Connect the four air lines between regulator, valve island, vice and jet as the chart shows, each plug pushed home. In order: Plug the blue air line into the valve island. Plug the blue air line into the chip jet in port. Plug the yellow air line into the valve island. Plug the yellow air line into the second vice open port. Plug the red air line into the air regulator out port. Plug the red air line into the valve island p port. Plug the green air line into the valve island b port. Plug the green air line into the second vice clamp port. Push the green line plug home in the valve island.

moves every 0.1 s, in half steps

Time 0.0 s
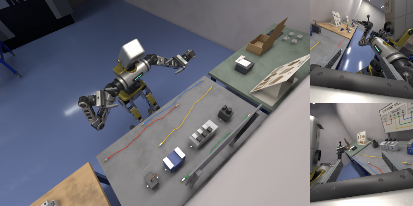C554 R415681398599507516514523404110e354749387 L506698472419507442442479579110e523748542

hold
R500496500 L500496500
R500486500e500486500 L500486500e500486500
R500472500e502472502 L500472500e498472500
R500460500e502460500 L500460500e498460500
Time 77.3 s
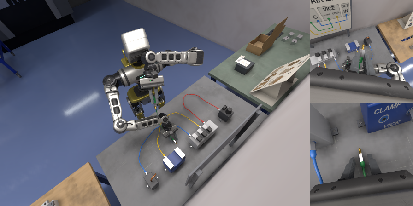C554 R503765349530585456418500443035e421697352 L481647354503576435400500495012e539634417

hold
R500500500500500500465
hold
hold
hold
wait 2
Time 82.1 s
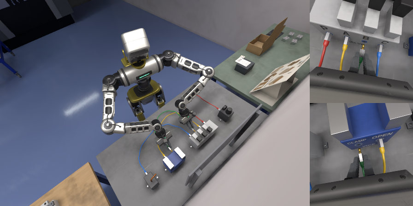C554 R493755332532585459421500438014e406689348 L537755368535582456421500438012e568688439

R506500491 L506500491
R507500493 L508500491
R507500493 L507500493
R506500491 L505500493
R506500491 L506500491
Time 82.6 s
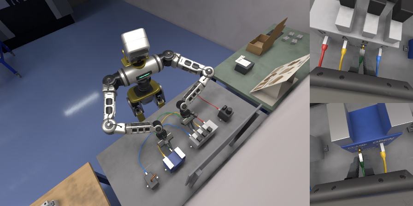C554 R495755330532585459421500438014e408689348 L539755365535583456421500438012e568688439

R508500491 L508500491
R508500491 L508500491
R508500489 L510500488
R508500487 L511498486
R510500488 L510500488
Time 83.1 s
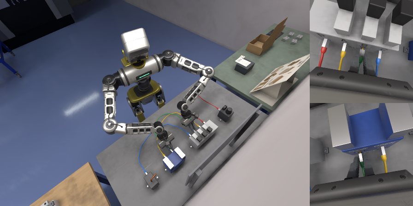C554 R496755329532586459421500438014e409689348 L540755364534583457421500438012e568688438

R510500488 L513500484
R513502484 L515500480
R513502482 L518500479496500497500
R513500480 L518500479
R513498482
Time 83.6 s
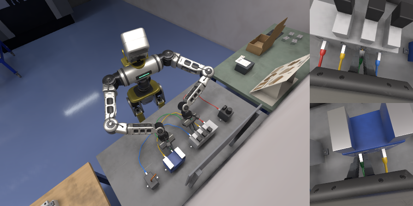C554 R497755327531586460421500438014e411689348 L541754363534584457421500438013e568688438

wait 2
L512500486
R508498489 L510500489
R503498492 L507500493e502494500
R500498498 L505500497
R498498502 L502500500
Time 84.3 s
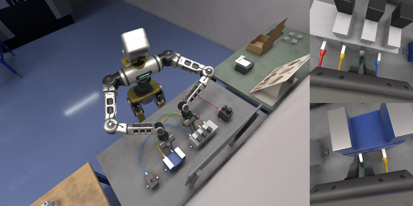C554 R497755327531586460421500438014e410689348 L541754363534583456421500438012e568687438

L500500502
R497500504
hold
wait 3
L499500504
hold
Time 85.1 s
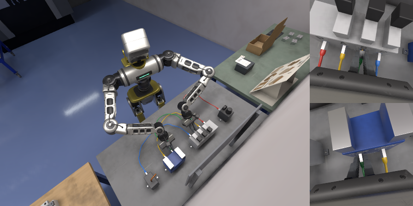C554 R497755327532585459421500438014e410689348 L541754363535582455421500438012e568687438

hold
L499500506500500500514
hold
L500500502
hold
hold
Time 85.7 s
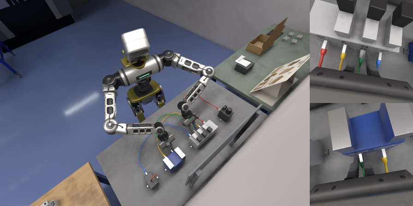C554 R497755327532585459421500438014e410689348 L541755363535582455421500438026e568687438

L498500498
L500502498
hold
L500502500
L500500500500500500474
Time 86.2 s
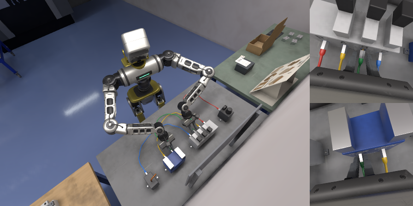C554 R497755327532585459421500438014e410690348 L541755363535582455421500438026e568688438

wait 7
L500498498
hold
hold
L503496496
L505496493
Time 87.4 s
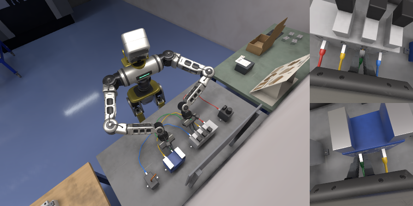C554 R497755327532585459421500438014e410690348 L541755363534583456421500439012e568688438

L508496489
L511496486
R497500504 L513498482
L515498480
hold
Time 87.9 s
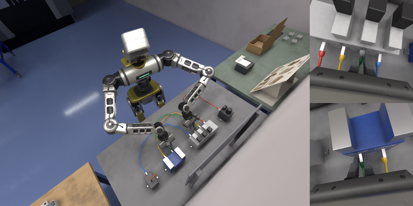C554 R497755327532585458421500438014e410690348 L541755362534584457421500439012e568687438

L513496484
hold
hold
L511498486
L508498489
L505498495
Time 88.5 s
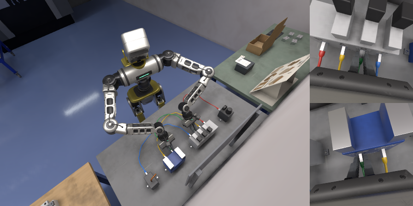C554 R497755327532585458421500438014e410690348 L541755362534584457421500438012e568687438

L502498498
L500498500
L498498502
hold
hold
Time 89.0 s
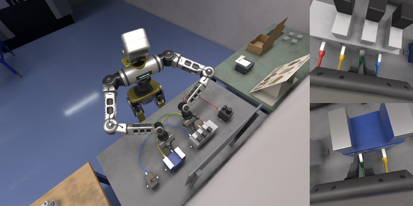C554 R497755327532585459421500438014e410689348 L541755362535583455421500438012e568688438

R497500504500500500518 L498498502500500500520
Re500492498
hold
R500500500
hold
hold
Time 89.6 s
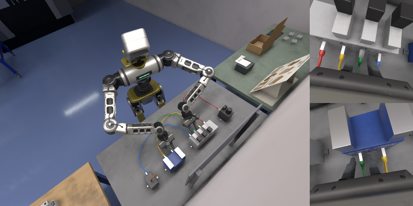C554 R497755328532585459421500438032e410688348 L541755362535583455421500438032e568688438

hold
hold
hold
L500502500
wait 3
R497492504500502500500 L497492504
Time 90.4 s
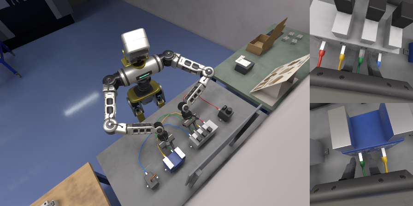C554 R497755328532585459421500438032e410688348 L541755363535583456421500438032e568688438

R493482507500504500528 L494482509500500498528
R484470512498506500500 L491470515
R473462514498508500500 L490462521498500500500
R458456511498510500500 L500456526e513474518
R442454507498512500500 L509454530
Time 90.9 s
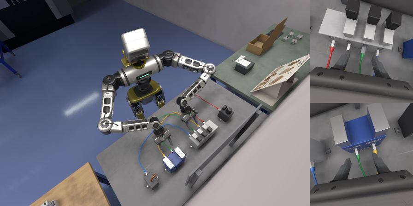C554 R489745331529584455417499444060e404685347 L540745368535582455421500438060e570684441

R427458498498514498500 L521458534500498498500
R416464490496516497500 L531462534498498498500
R409466487496516499500e423474510 L537466535
R407468489498516500500 L539468535
R405468488498516500500 L541468535498500500500
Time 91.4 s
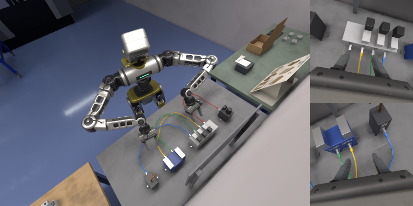C554 R464735329524582449409500458060e383679349 L549735378536581454422500438060e575678454

R405466486496518499500 L541468533
R405466486496518499500 L539466533498498498500
R409468487496516499500 L537468533
R419472489498514500500 L534472530
R433478491498510500500 L528478525
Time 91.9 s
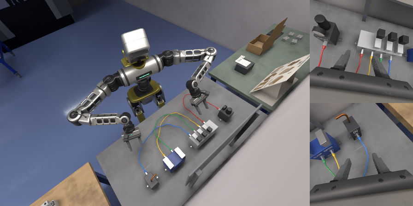C554 R440726325517580443404500471060e361675359 L559727387538580453422500437060e577674471

R455484492498508500500 L520486515
R474490496 L511490508
R488496498500502500500 L506496503
L502500502498500498500
hold
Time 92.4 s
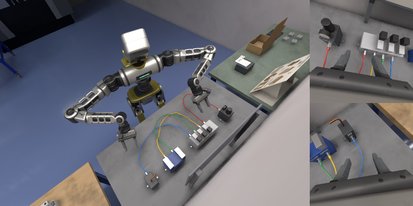C554 R435724324515580442403500474060e355674364 L561725388538579453422500437060e577673476

L502500500500500500500
hold
hold
hold
hold
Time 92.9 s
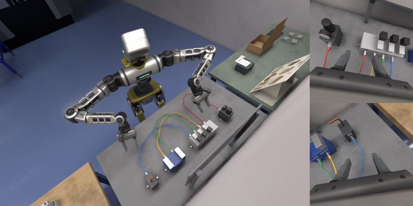C554 R435724324515580442403500474060e355674364 L561725388538580453422500437060e577673476

hold
hold
hold
hold
hold
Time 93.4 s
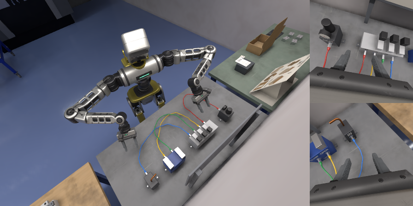C554 R435724324515580442403500474060e355674364 L561725388538580453422500437060e577673476

done
